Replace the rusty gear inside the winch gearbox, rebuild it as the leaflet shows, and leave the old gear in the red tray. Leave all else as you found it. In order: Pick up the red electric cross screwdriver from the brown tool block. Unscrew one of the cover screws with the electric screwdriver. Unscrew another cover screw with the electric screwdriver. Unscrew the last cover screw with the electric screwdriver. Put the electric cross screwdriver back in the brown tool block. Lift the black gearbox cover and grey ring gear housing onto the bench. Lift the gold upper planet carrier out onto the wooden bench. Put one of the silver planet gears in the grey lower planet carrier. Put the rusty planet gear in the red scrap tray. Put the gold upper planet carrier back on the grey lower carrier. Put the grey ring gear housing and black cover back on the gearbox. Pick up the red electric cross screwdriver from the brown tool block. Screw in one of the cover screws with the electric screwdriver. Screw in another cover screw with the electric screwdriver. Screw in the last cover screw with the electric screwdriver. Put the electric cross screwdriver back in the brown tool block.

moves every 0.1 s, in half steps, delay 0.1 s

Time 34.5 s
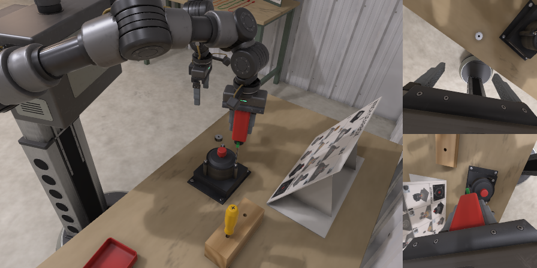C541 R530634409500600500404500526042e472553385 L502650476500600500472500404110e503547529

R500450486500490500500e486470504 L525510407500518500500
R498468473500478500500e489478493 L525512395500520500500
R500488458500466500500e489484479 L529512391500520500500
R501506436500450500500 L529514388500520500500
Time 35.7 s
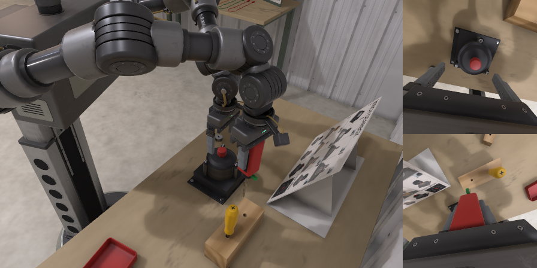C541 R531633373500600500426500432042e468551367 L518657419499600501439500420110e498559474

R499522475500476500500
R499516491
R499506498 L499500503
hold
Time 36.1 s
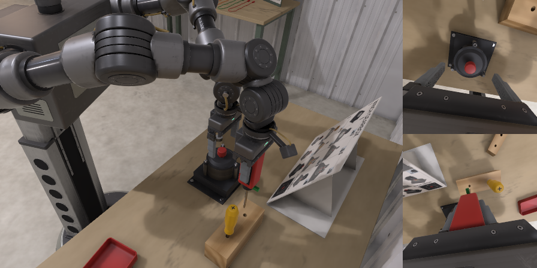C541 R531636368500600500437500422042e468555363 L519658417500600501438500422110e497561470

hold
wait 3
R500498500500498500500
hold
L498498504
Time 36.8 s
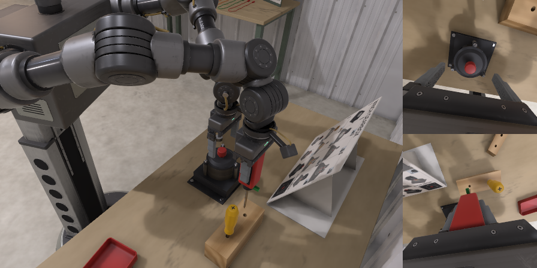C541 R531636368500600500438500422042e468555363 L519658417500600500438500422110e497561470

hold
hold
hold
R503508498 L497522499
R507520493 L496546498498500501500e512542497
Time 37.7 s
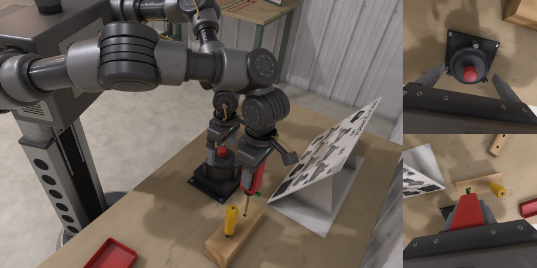C541 R532641367500600500438500422042e470558363 L518667417500600500438500422110e500571471

R497534499 L497550499e506550499
R499542498 L497538499e502538496
R498554501 L500520500e501520497
R500556500 L501506502500500500460e503510501
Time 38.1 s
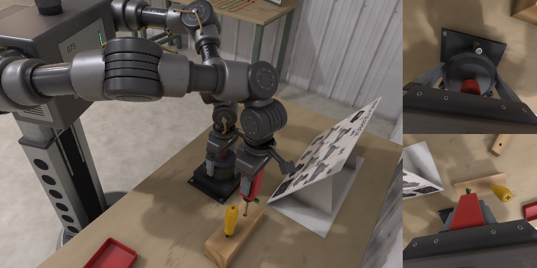C541 R532648367500600500438500422042e471564362 L518679417500600500438500422110e501580470

R498550501 L498500501500500500460e500500500
R498536501 L498500501500498500460
R499518503 L498500501500500500490
L498500501500500500490
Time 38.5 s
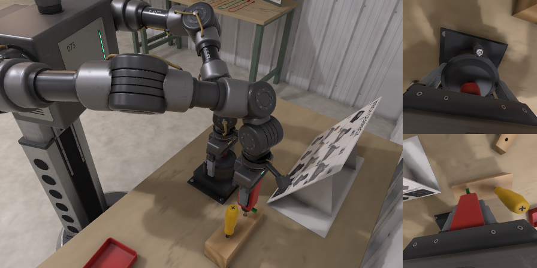C541 R532659367500600500438500422042e472570360 L518680417499600500438499421100e501581470

L498500501500500500490
R498498501
hold
hold
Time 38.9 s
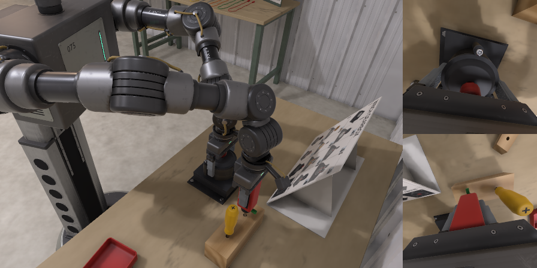C541 R532659367500600500438500422042e472570360 L518680417500600500438500421100e501581469

hold
R500500500500500500524
hold
hold
hold
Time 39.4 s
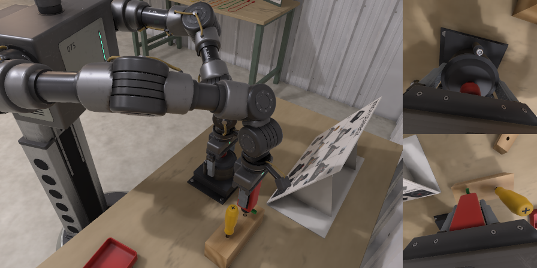C541 R532659367500600500438500422053e472571360 L518680417500600500438500421100e501581469

R498500501
hold
R498486501 L498486501
R500464500 L498462501
R498434501 L500432500
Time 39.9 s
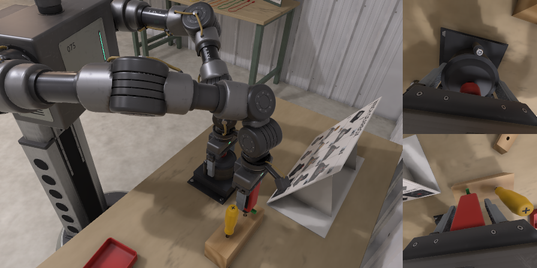C541 R532659367500600500438500422066e472570360 L518680417499600500438500421100e501581470

R497410502 L502404499
R495400503 L499390503
R495402503 L501394506
R495418510 L512418516
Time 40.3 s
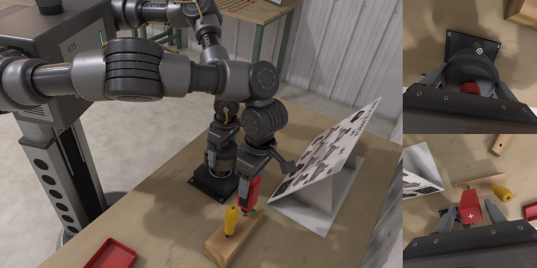C541 R533647367500600500438500422066e470561362 L518669417499600500438499421100e500572472

R491440524 L527452533
R488470545498500501522 L543478554
R482496565 L560494574
R477520585 L568506587
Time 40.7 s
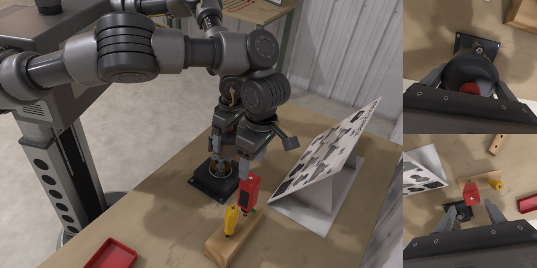C541 R531632371500600500438500422066e468554365 L523657422499600500438499422100e502565477

R472534599 L573516596
R468548604 L574522593
R469560602 L574530593501498497500
R471572593 L570536591e524542551
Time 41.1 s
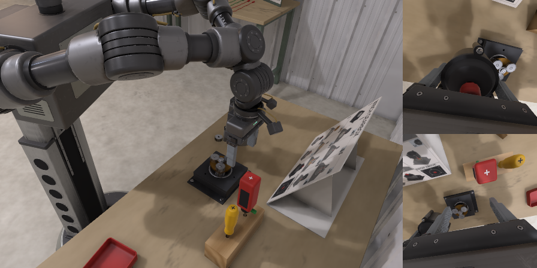C541 R527638389500600499438499422088e470555367 L537661440499600500438499422100e507567490

R473582590 L568542587e522550547
R474586584502498499500 L561544580e519560538
R476586579 L551546567e512554528
R477574569e511534521 L535550544e507550512
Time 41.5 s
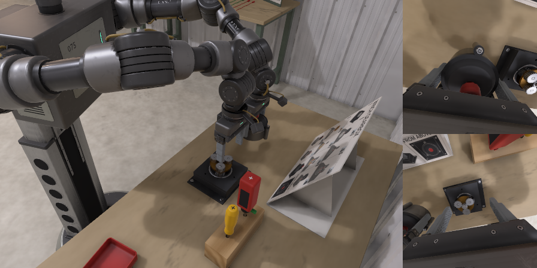C541 R522653406500600499438499422088e474564372 L550671457500600500438500421100e511577499

R481556554e513538532 L516558523e501548497
R487534532 L504556507e503546493
R492516514 L497546499e500540493
L498530497e499528494
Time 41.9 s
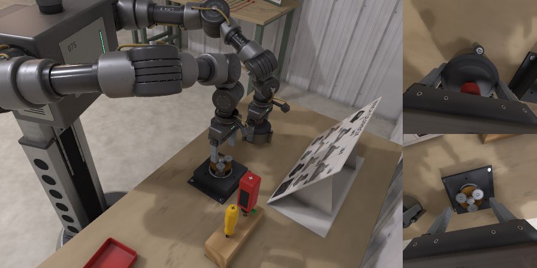C541 R519665417500600500438500421088e477572378 L555684464500600500439500421100e512588500

R496498500e498498501 L496520498e497526492
L494510499e501510497
Le500498500
hold
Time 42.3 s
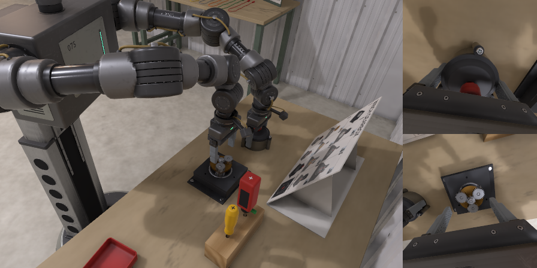C541 R519666417500600500438500421088e477572378 L556691463500600500439500421100e512594499

hold
hold
hold
hold
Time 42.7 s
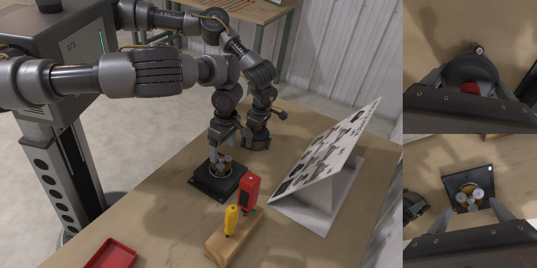C541 R519666417500600500438500421088e477572378 L555691463500600500439500421100e512593499

hold
hold
R497496499
hold
hold
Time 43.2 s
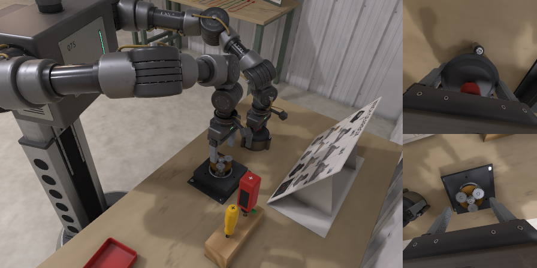C541 R519666417500600500438500421088e477572378 L555691463500600500439500421100e512593499

R496498500
hold
R497498499
L497502499502502499510
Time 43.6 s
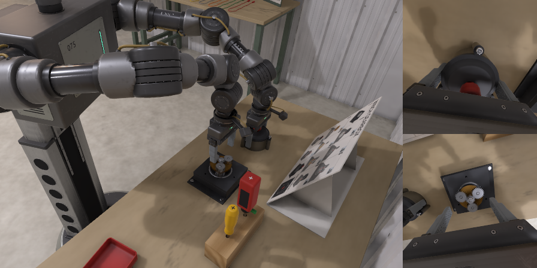C541 R519666417500600500438500421088e477572378 L555691463500600500439500421100e512593499

hold
hold
L500500500500500500500
R497510502 L501488502
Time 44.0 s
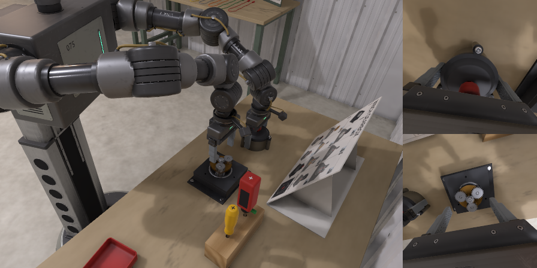C541 R518665417500600500438500421088e477572378 L555691463500600500438500422110e512593498

R491528505 L501466502
R487544506 L498440501
R490550504 L499420498
R497548502 L493418500500498500500
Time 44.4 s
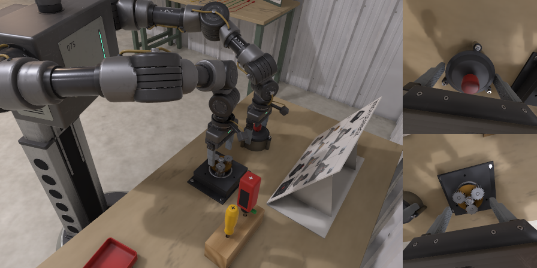C541 R517671418500600500438500421088e477575378 L555683463500600500438500422110e512589500

R500540500 L484430501
R500528500 L466454507500496500460
L449480508500494500460
R498502501500500500460 L426504513501492502460
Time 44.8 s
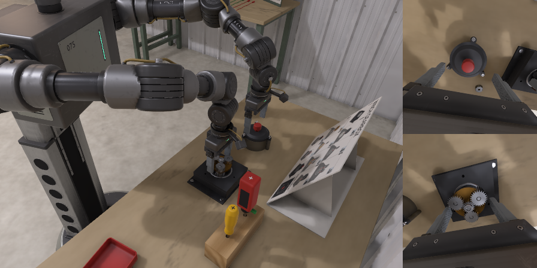C541 R517678418500600500438500421088e478581379 L551672464501600500440500420101e512579505

R500500500500500500460 L408516515501490502460
R500500500500500500460 L395522516500488500464
R500500500500500500460 L393524517498488501500
R500500500500500500490 L405522514498490501500
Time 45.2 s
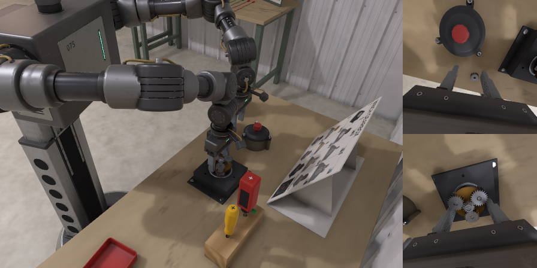C541 R517678418500600500438500421071e478581379 L533675466501600500445501416045e513579516

R500500500500500500490 L425518511499492503500
R500500500500500500490 L452510506501494502500
L479504504
hold
